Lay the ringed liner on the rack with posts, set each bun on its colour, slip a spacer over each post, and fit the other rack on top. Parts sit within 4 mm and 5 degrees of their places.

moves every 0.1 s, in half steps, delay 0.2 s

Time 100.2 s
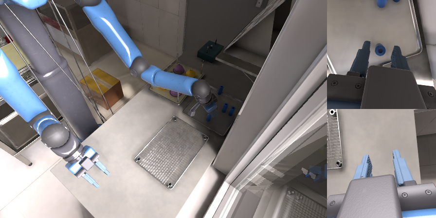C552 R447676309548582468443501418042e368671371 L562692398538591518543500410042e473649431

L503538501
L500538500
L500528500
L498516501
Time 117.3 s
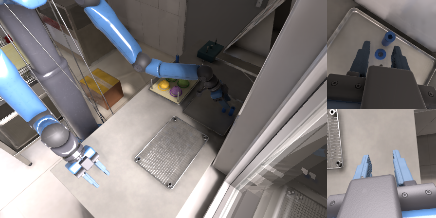C552 R447676309548582468443501418042e368671371 L586695411562577484475500403042e474654447

L500516500
L500504500
hold
L498498501499502498476
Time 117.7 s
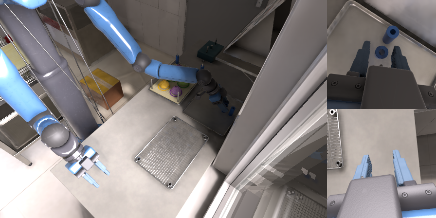C552 R447676309548582468443501418042e368671371 L585700411562577484475500403042e473655447

L500500500
L500500500500500500500
hold
hold
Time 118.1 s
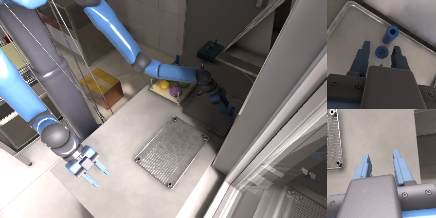C552 R447676309548582468443501418042e368671371 L585699411562576483474500403042e473655448

hold
L500500500500500500497
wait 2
L492476503
L479450504
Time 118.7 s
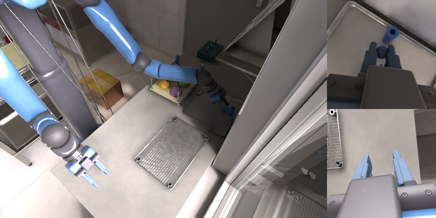C552 R447676309548582468443501418042e368671371 L585699411562576484474500403020e473655447

L453436512
L426436518
L407446523
L399460525
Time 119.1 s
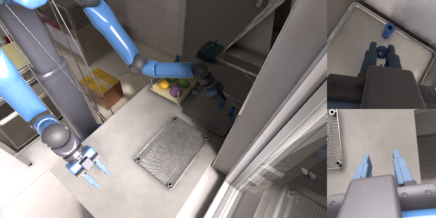C552 R447676309548582468443501418042e368671371 L578689413562576484474500403020e469658449

L398472527
L395478526
L393480527
L393482527
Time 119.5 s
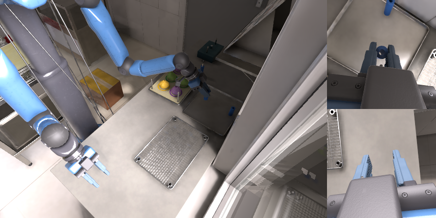C552 R447676309548582468443501418042e368671371 L556681419563576483474500403020e453666454

L397484525
L403484523
L422488520
L448492515
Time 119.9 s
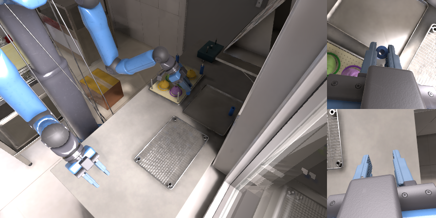C552 R447676309548582468443501418042e368671371 L533676424563576483474500403020e434671460

L476496506
L494500502
hold
hold
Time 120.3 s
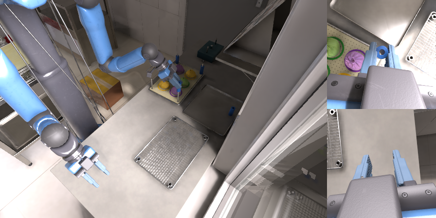C552 R447676309548582468443501418042e368671371 L523675427562576483474500403020e424671465

L499508498
L499518498
L499524498
L499528498
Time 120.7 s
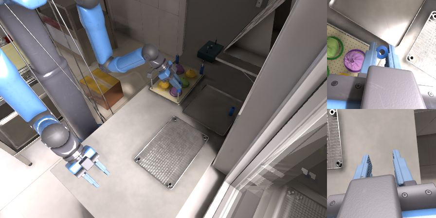C552 R447676309548582468443501418042e368671371 L523676426562576484474500403020e424671465

L500542500
L500556500
L500558500
L498556501
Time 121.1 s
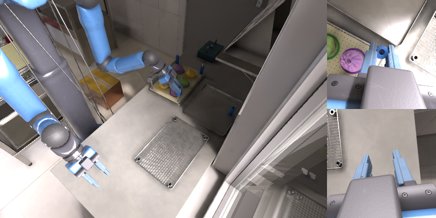C552 R447676309548582468443501418042e368671371 L523685426562577484474500403020e420671466

L498542501
L498528501500500500522
L500514500
hold
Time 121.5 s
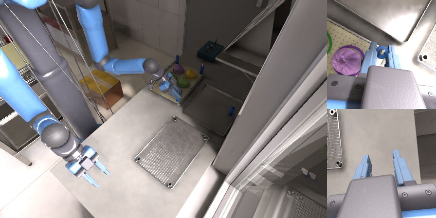C552 R447676309548582468443501418042e368671371 L523695426562577484474500403020e416671468

hold
hold
hold
hold
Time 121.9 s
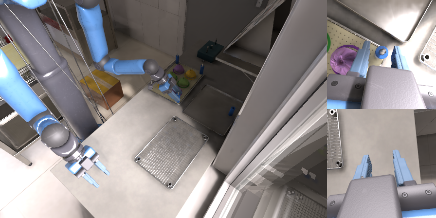C552 R447676309548582468443501418042e368671371 L523697426562576484474500403042e416671468

hold
hold
hold
L499498498
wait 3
L506474498
L518448495
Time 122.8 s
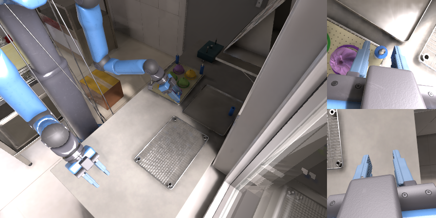C552 R447676309548582468443501418042e368671371 L523696426562576484474500403042e416671468

L546438486
L574440478
L594454472498500497500
L604472470498500494500
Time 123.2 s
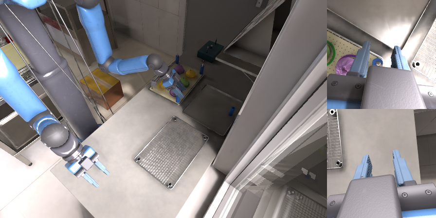C552 R447676309548582468443501418042e368671371 L530686424562576483474500403042e423671465

L609484469499498491500
L607490470498498489500
L606496469498500489500
L608500467498500489500
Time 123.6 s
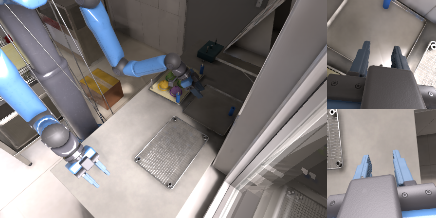C552 R447676309548582468443501418042e368671371 L553680417566573483475500403042e444669456

L609506469497500488500
L607514470495500489500
L598528471497500492500
L586540474
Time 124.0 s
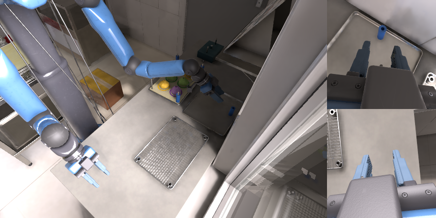C552 R447676309548582468443501418042e368671371 L577681410571567482475500403042e461662450

L556546483499500496500
L526542492
L506526498
L500508500
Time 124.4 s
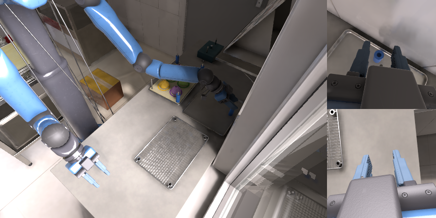C552 R447676309548582468443501418042e368671372 L593689406574565481475500403042e475653445

hold
hold
hold
hold
L500520500
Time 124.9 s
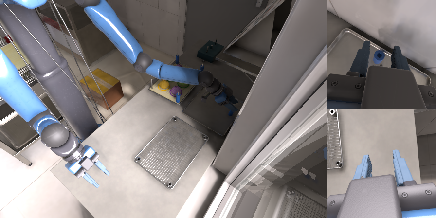C552 R447676309548582468443501418042e368671371 L594691406574565481475500403042e476653445

L498536501499500498500
L498538501
L498528501
L500514500
